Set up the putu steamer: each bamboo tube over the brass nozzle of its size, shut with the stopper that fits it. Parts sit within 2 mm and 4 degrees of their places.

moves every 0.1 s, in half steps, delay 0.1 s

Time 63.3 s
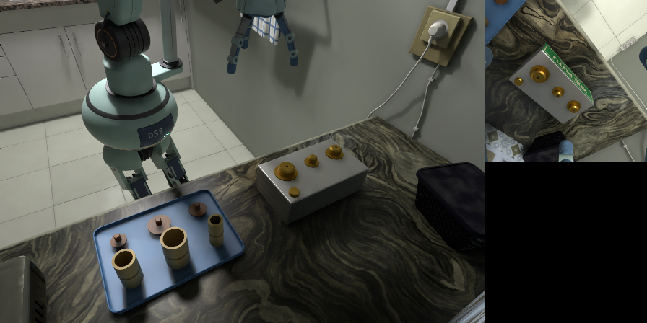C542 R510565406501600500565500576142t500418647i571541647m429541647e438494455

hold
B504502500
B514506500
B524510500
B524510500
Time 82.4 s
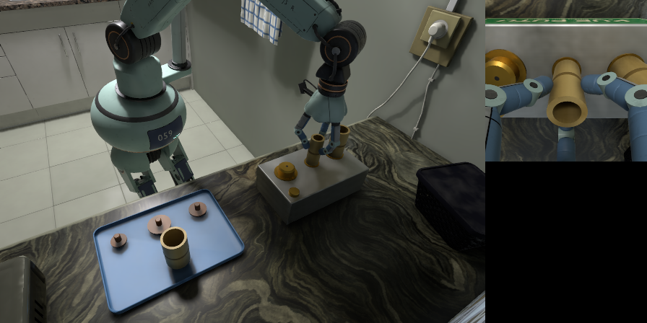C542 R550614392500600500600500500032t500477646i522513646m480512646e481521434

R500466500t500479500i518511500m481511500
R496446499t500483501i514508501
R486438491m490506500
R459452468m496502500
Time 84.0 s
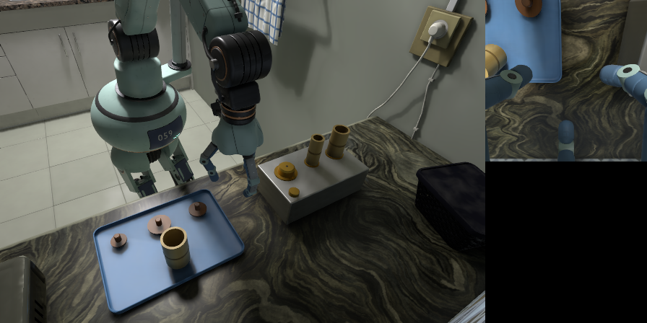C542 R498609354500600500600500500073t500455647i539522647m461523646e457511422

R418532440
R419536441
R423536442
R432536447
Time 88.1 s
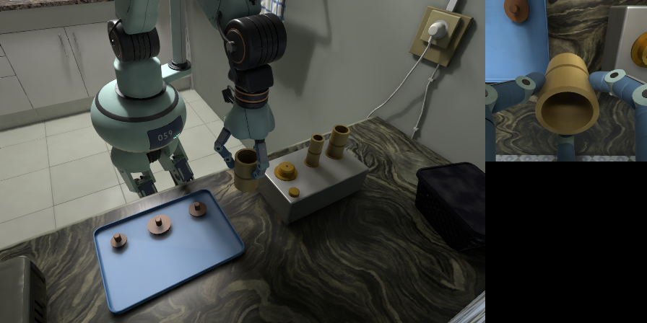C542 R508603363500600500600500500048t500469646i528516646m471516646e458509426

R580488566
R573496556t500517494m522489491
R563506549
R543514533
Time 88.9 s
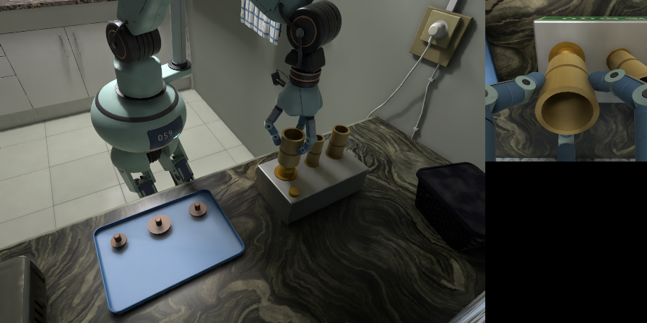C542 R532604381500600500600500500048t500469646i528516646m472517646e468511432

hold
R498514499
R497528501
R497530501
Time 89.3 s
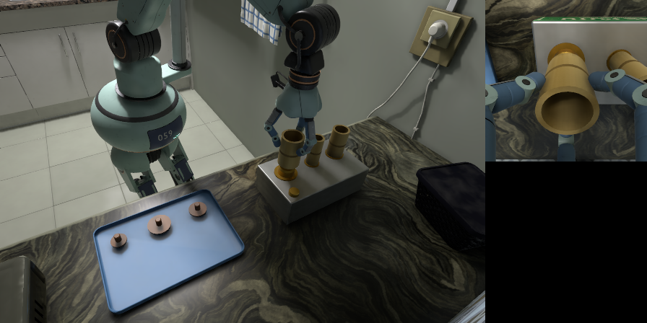C542 R532606382500600500600500500048t500469646i528516646m472517646e469512432

R500524500
R500524500
R500524500
R500522500
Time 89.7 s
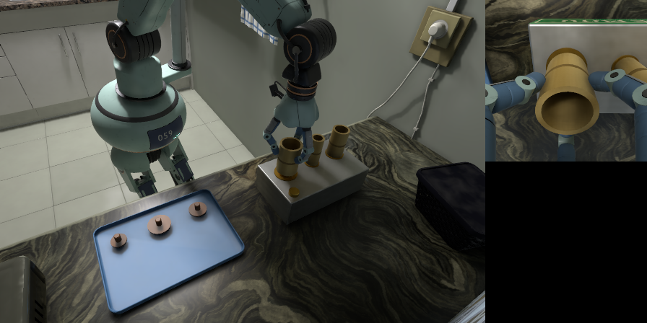C542 R531612382500600500600500500048t500469646i528516646m472517646e470513431

R500518500
R500510500
hold
R500506500
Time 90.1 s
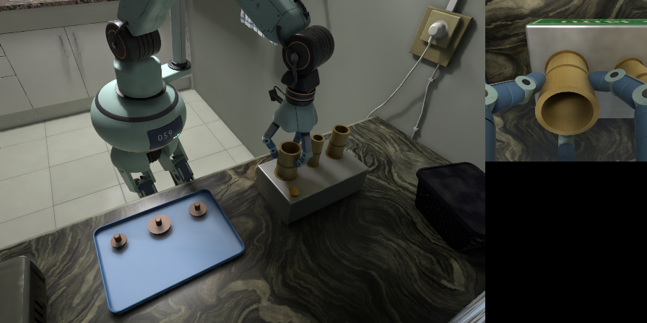C542 R531614382500600500600500500048t500469646i528516646m472517646e471514431

hold
Rt500513496i483490494m517491494
R500504500t500504499i494497499m506497499
R500500500t500499500i501500500m499500500
Rt500497500i503501500m497501500
R500498500t500495500i504502500m496502500
R500484500t500492500i505503500m494504500
R500464500t500494500m497502500
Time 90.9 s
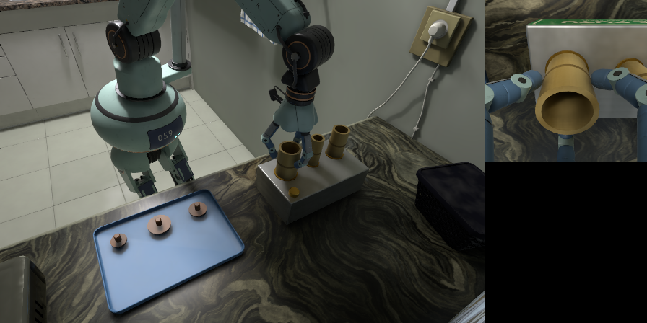C542 R531613382500600500600500500056t500464646i532518647m468518646e470514431

R500448500t500497500
R500446500
R500466500
hold
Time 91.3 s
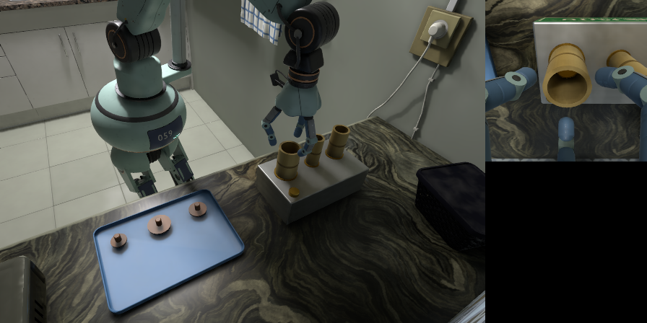C542 R531603382500600500600500500064t500460646i535520647m466520646e468511433

hold
R500500500
R498498499t500506500i495497500m504497500
R489486496t500512500i490494500m510494500
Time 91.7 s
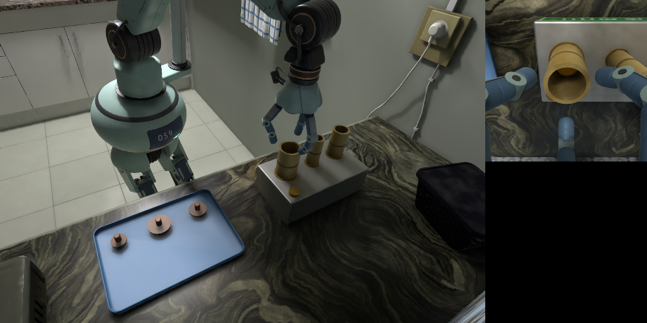C542 R531603382500600500600500500064t500460646i535520647m466520646e468511433

R475478493t500512500i490494500
R449488488t500510500i490495500m510494500
R428506480t500504499i494497498m505497499
R415526475t500503500i496498500m503499500
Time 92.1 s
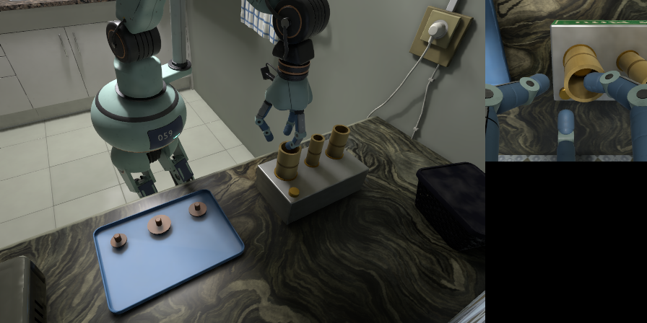C542 R523600380500600500600500500037t500474646i523513647m477513646e464508434

R409538475t500504499i495497499m504498499
R409546475t500510496i488493495m512493495
R409552475t500502499i497498499m503498499
R413554477t500497502i504502502m497501502
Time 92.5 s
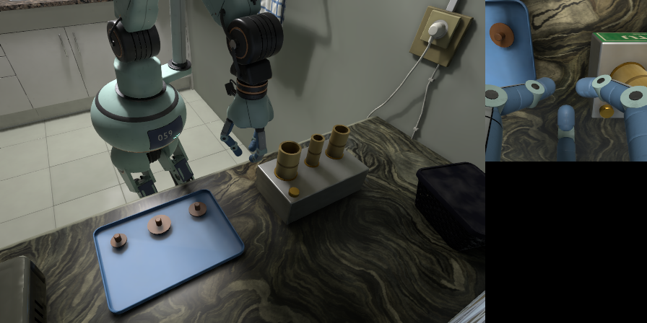C542 R504609374501600500600499500020t500481644i514508644m484509643e456504433

R415556477
R417560476
R423562478
R432562482t500499500
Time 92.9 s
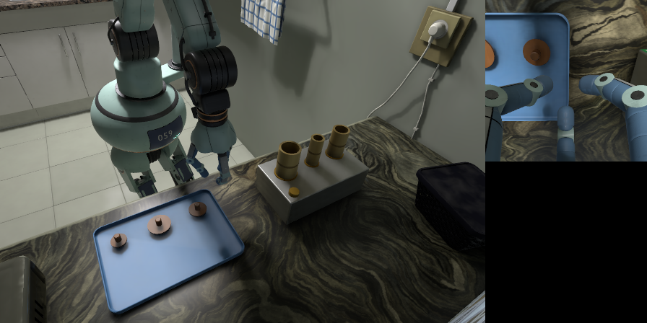C542 R486621369500600500600500500031t500477647i520512647m480511646e452505428

R445558486
R465546491
R482532496
R492518497
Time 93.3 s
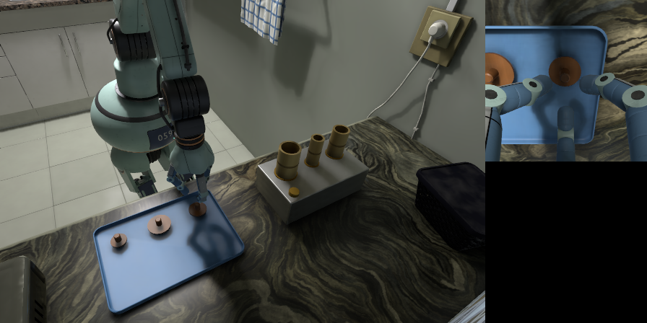C542 R475633366500600500600500500031t500476647i520512647m479511646e450508422

R498506499
hold
hold
R503518499t500505500i496498500m504498500
R505536498
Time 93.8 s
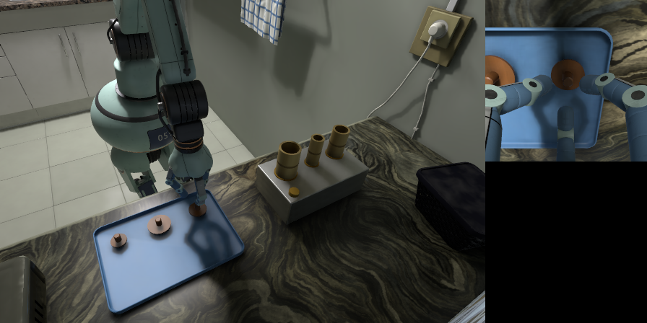C542 R475634366500600500600500500031t500476647i520512647m479511646e450509420

R503540497t500505500i496497500m504498500
R501534498t500505500i495497500m504498500
R500524500t500505500m504498500
R500514500t500505500i495497500m504498500
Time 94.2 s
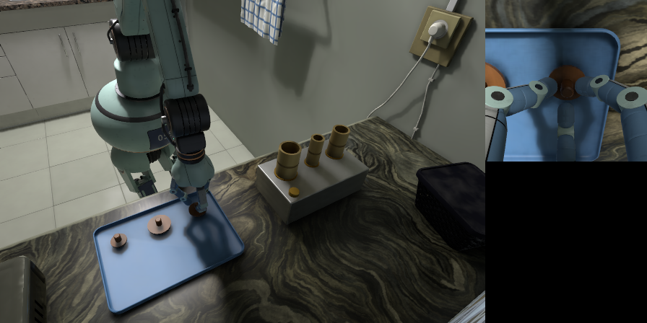C542 R475642365500600500600500500020t500482647i516509647m484509647e453513416

R500506500t500505500i495497500m504498500
R500502500t500505500i495497500m504498500
Rt500501500i498499500m501500500
Rt500504497i494497496m506497496
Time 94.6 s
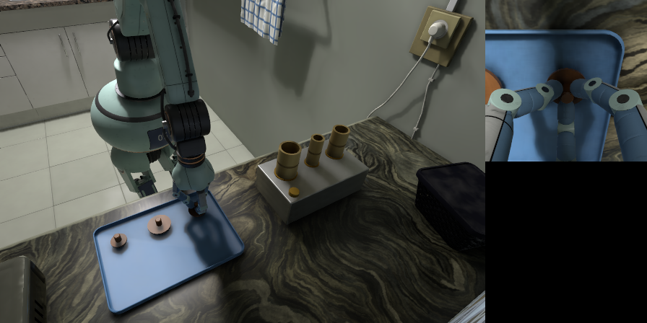C542 R475644365500600500600500500011t500488647i512506648m487507647e453514415

Rt500508495i489494492m511494493
Rt500511494i485492490m514492491
Rt500510495i486492492m513492493
hold
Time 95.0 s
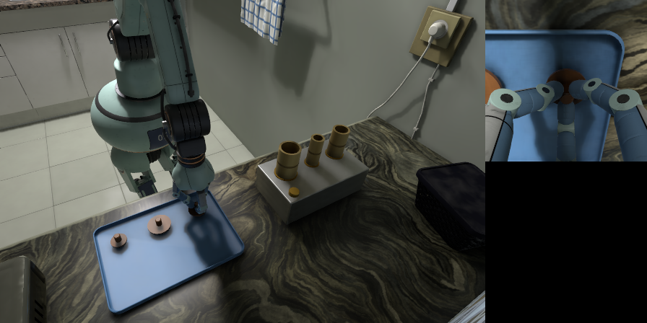C542 R475644366500600500600500500009t500489646i511506646m488507646e453514415

R500498500m513493493
R500484500
R502466501
R506446502
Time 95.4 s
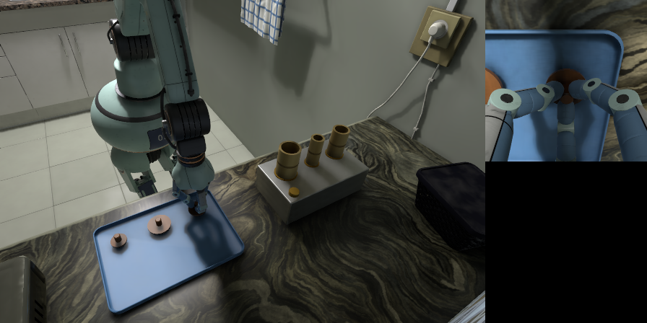C542 R475643365500600500600500500008t500489646i511506646m488506646e453513416

R511428504
R523414508
R536408513
R548412520
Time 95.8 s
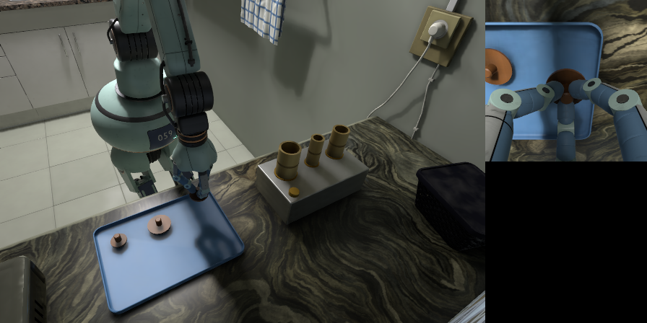C542 R478628367500600500600500500008t500489646i511506646m488506646e450506424

R559418524
R569430527
R576438530
R582446532
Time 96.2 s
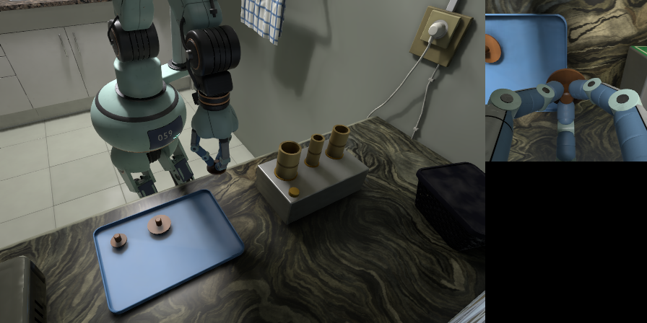C542 R490610372500600500600500500008t500489646i511506646m488506646e450501433

R586452533
R588460534
R591466537
R593472538
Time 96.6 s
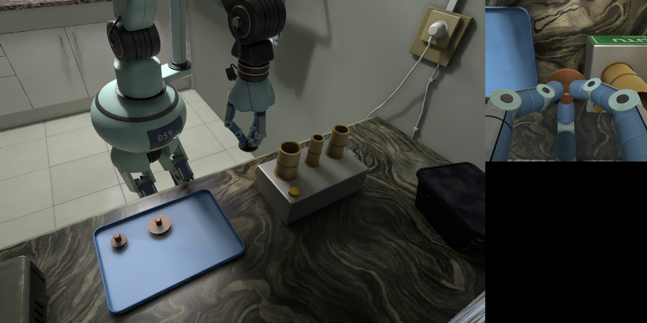C542 R509599379500600500600500500008t500489646i511506646m488506646e455502437

R594476539
R595482537
R597486537
R596492539
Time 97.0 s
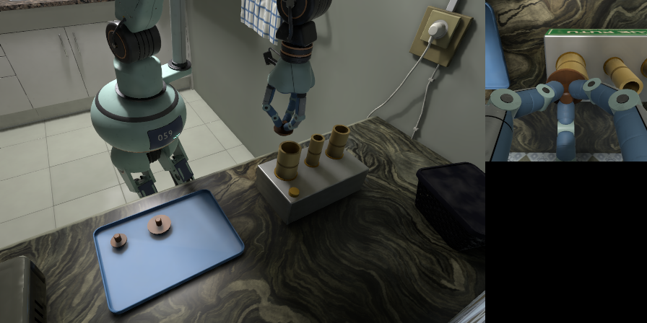C542 R529594387500600500600500500008t500489646i511506646m488506646e464506438

R594496539
R596502539
R594506539
R585512535
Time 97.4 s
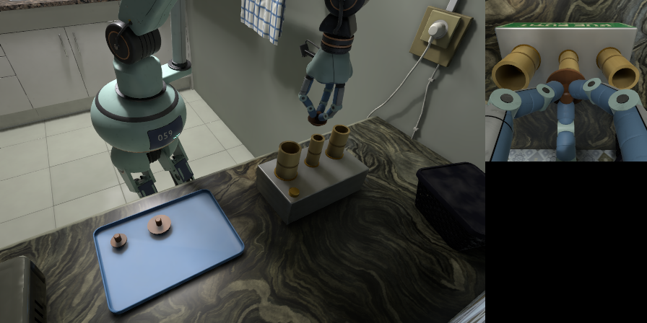C542 R550592396500600500600500500008t500489646i511506646m488506646e476514438

R571518528
R548522520
R528522510498498499500
R511512504
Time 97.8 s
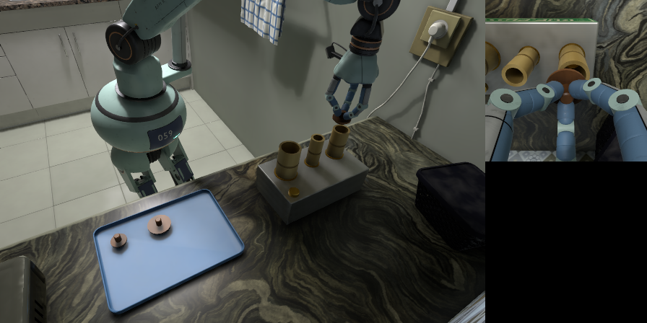C542 R566596402500600500600500500008t500489646i511506646m488506646e487525438

hold
R500500500i486494492
hold
R500502500
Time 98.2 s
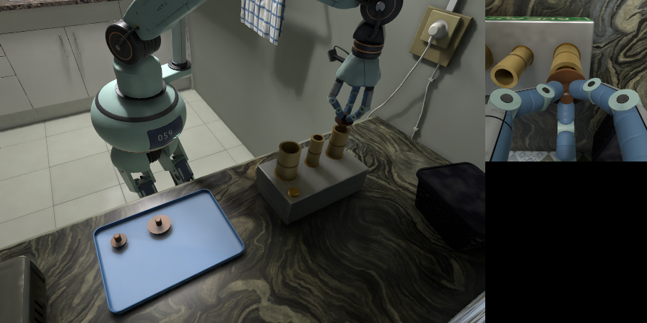C542 R567597403500600500600500501008t500489646i511506646m488507646e489527439

R500508500
R500516500
R500522500
R498520499
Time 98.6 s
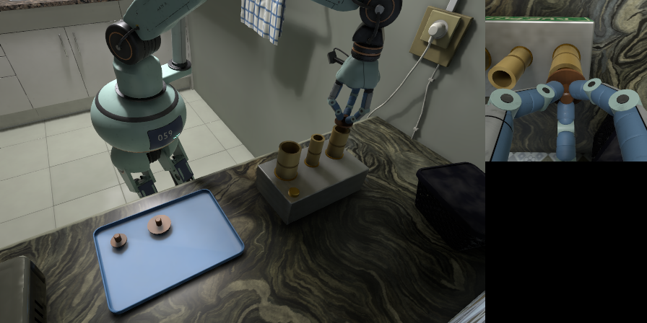C542 R567599403500600500600500501008t500489646i510506646m488507646e489527439

R500522500
R500524500
R500524500t500508497i488494494m511494494
R500526500t500506497i490495495m510495495
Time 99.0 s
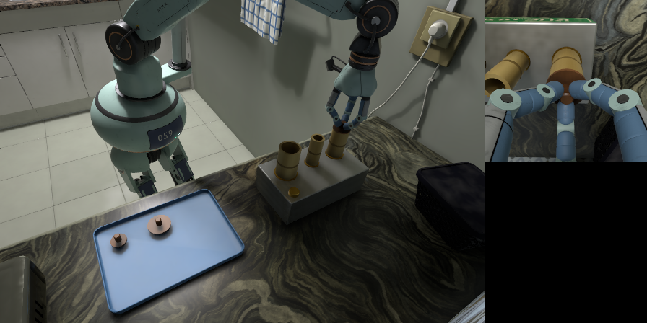C542 R567604403500600500600500500008t500489646i510506646m488506646e489528438

R500526500t500507496i489494494m511494494
Rt500509495i488493493m513493493
Ri487493493
hold
Rt500507497i490495495m510495495
R500510500t500502499i497498499m504498499
R500502500t500499500i501500500m499500500
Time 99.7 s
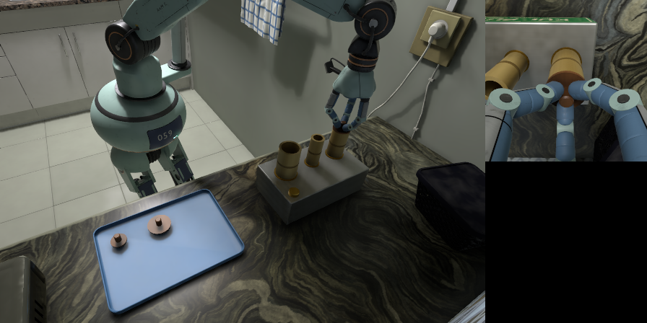C542 R567605403501600499600499500008t500489645i510506645m488506645e489528438

Rt500497500i503501500m497501500
R500500500t500495500i504502500m496503500
R500492500t500489500i509506500m491506500
R499480497t500491501i509506501m492506501
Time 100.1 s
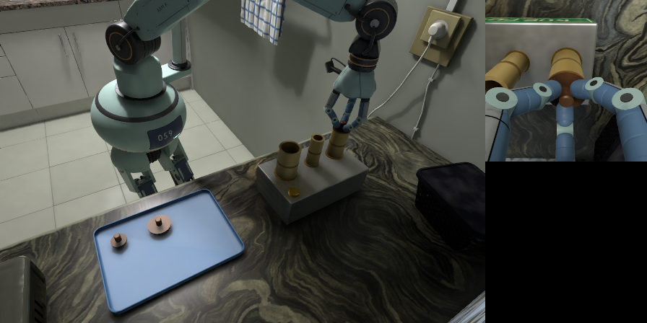C542 R567605403500600500600500500014t500485645i513507645m485507645e489528438

R484466492i506504501m496503501
R463458484
R436464472
R414480460
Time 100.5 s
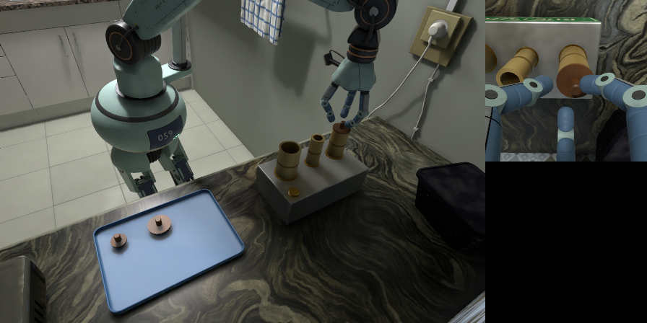C542 R563598401500600499600500500032t500477646i521512646m479512646e486523438

R406492455
R403500456
R405506457
R403510456
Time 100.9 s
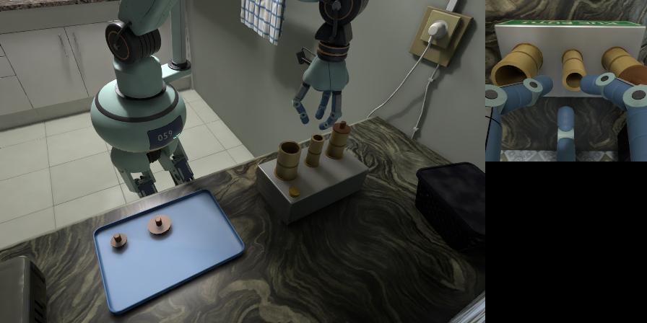C542 R544596392500600500600500500032t500476646i521512646m479512647e472512437

R403512456
R405514457502500501500
R405516457
R405518457
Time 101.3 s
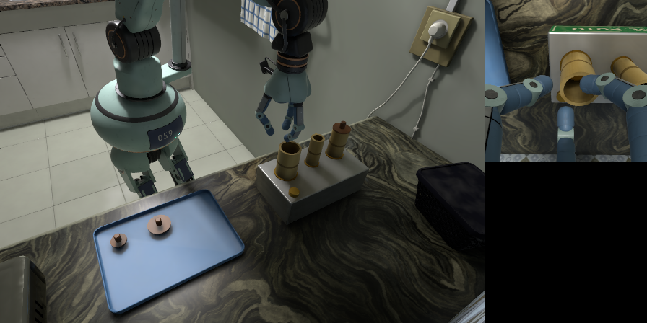C542 R520599381501600500600499501032t500476646i521512646m479512647e459504435

R405520457
R405520457
R405522457
R407524458
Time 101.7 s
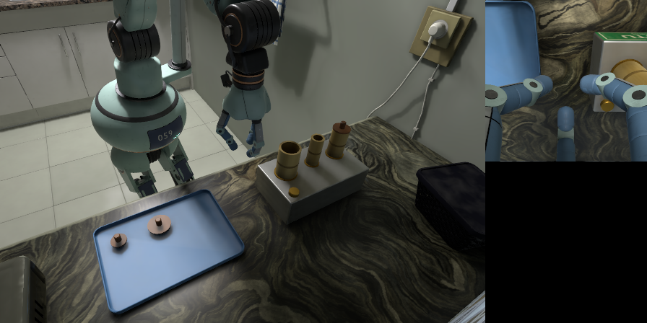C542 R502603373501600500600499501032t500476646i521512646m479512647e453502434

R407526458
R405528457
R405528457
R407530458
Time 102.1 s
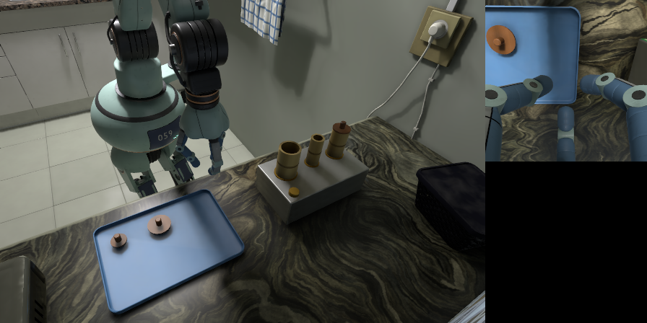C542 R481608364501600500600499501032t500476646i521512646m479512647e447502430

R409532458
R409534458
R411536459
R411540459
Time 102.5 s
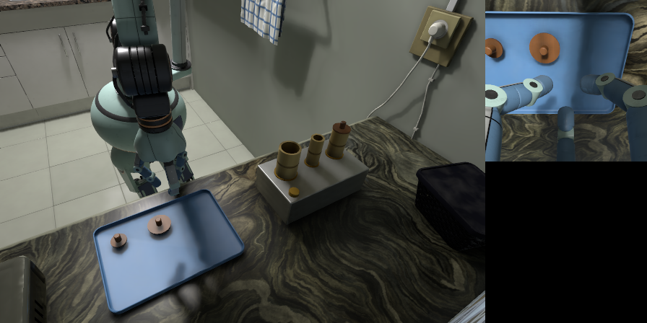C542 R461615354500600500600500501032t500476646i521512646m479512647e441504423

R413544460
R414548462
R427550467
R443548475
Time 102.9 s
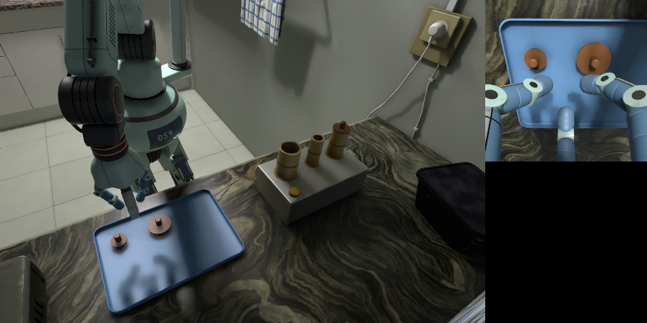C542 R442624346500600500600500501032t500476646i521512646m479512647e435509414

R466542483
R482532491
R494518498
hold
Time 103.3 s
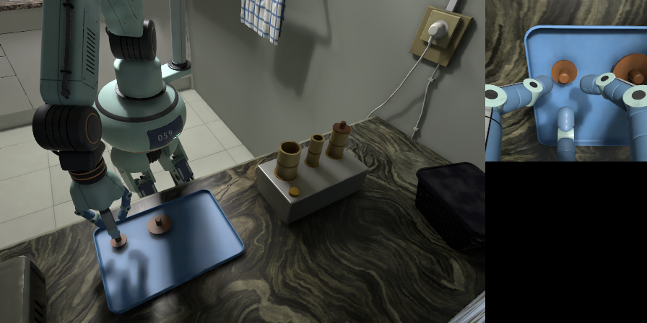C542 R433634342500600500600500501032t500476646i521512646m479512647e432514407

hold
R500500500
R500504500t500505500i496498500m504498500
R499520496
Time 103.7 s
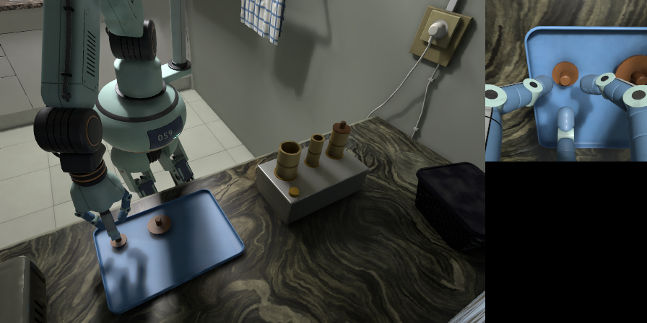C542 R433634342500600500600500500032t500476646i521512646m479512647e432514407

R500536494t500505500i496498500m505498500
R501540496t500505500i496497500m505498500
R500538500t500505500i496497500m504497500
R500526500t500505500i496497500m504497500
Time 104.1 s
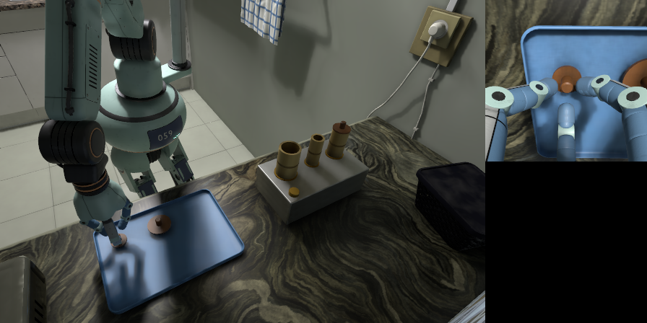C542 R433641341499600500600501500021t500483647i516510647m484510647e432518404

R500516500t500505500i495498500m505497500
R500506500t500505500i495498500m505497500
Rt500501500i499500500m501499500
Rt500504497i494496496m506497496
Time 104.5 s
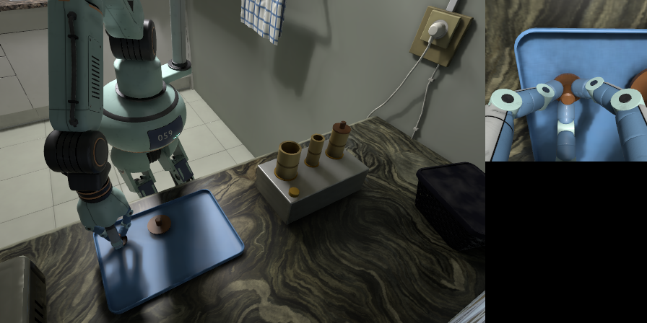C542 R433644341499600500600501501011t500488647i513507647m488507647e433520402

Rt500508495i489493493m511494493
Rt500511494i486492491m514492491
Rt500510495
hold
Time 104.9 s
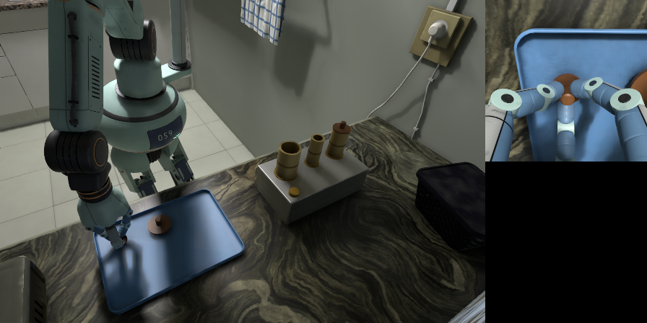C542 R433645341500600500600500500009t500489646i512506646m489506646e432520402

hold
R502484501
R508466503
R524450511
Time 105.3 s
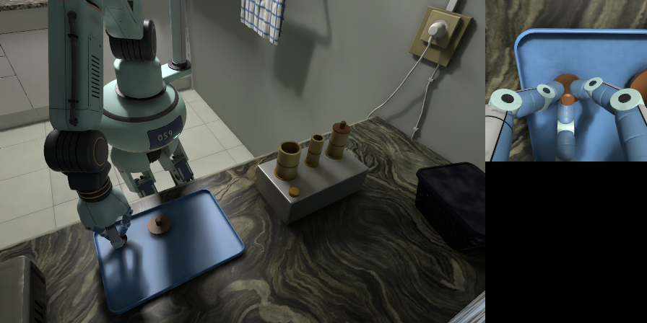C542 R433643341500600500600500500008t500489646i512506646m489506646e433519402

R542440520
R563436527
R577438534
R583442536
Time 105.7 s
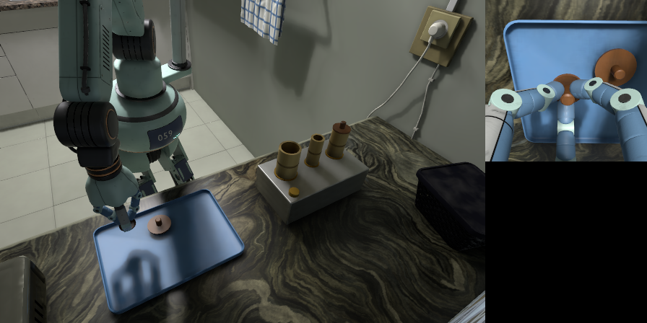C542 R444629346499600499600501500008t500489646i512506646m489506646e437510413

R588444539
R588450539
R590454539
R592456540
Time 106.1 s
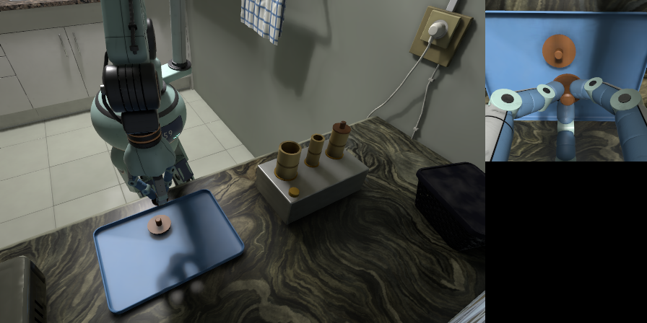C542 R461619353499600499600501500008t500489646i512506646m489506646e442506421

R592456540
R592458540
R591462542
R595464543
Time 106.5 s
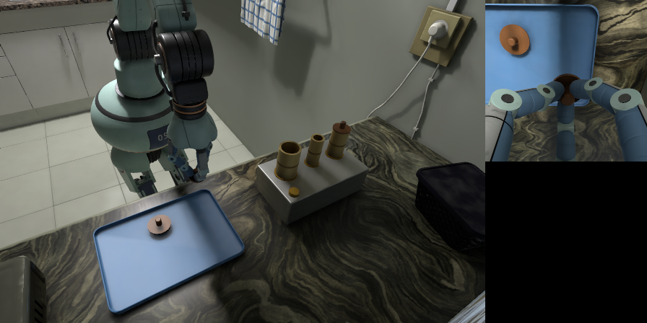C542 R481609362499600500600501500008t500489646i512506646m489506646e447503429

R596464541
R596466541
R594468541
R598470542
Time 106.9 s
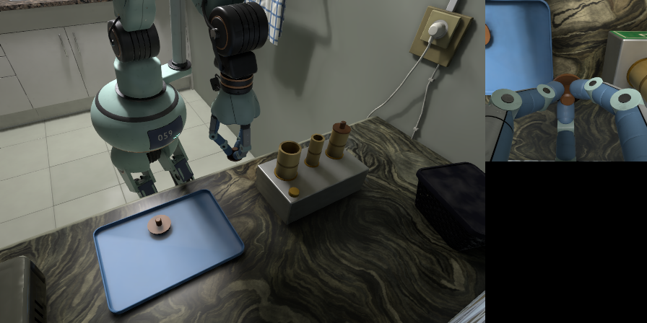C542 R501602371500600500600500500008t500489646i512506646m489506646e453503433

R598472542
R597476544
R597478544
R599484543
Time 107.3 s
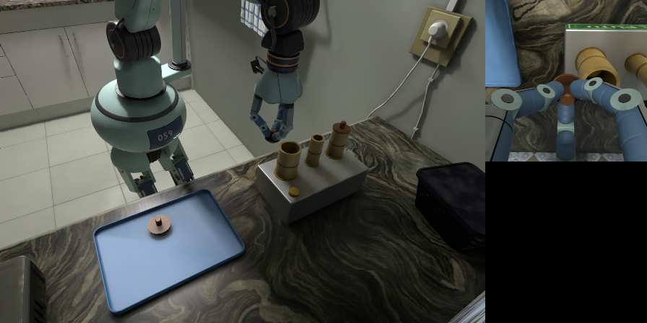C542 R522595381500600500600500500008t500489646i512506646m489506646e461505435

R599490543
R588502539
R571514532
R547522522
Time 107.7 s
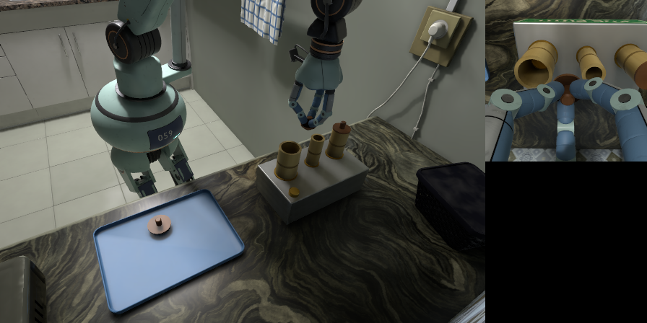C542 R543593390500600500600500500008t500489646i512506646m489506646e472512436

R524526511
R508516503
R500506500
hold
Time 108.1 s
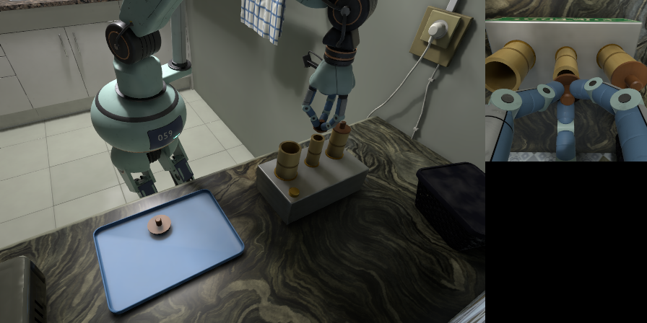C542 R550598393500600500600500500008t500489646i512506646m489506646e477516436

hold
R501512498
R501524498
R501526498
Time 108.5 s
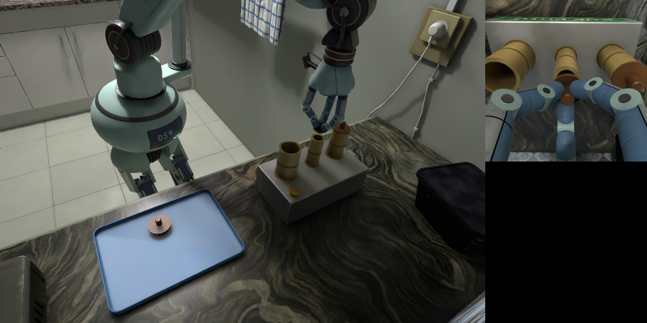C542 R550598393500600500600500501008t500489646i512506646m489506646e477516436

R498520499
R498520499
R500520500
R500520500
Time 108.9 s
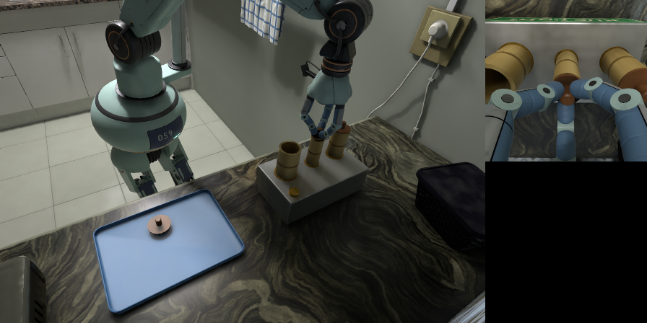C542 R550604392500600500600500500008t500489646i512506646m489506646e478518435

R500524500
hold
hold
hold
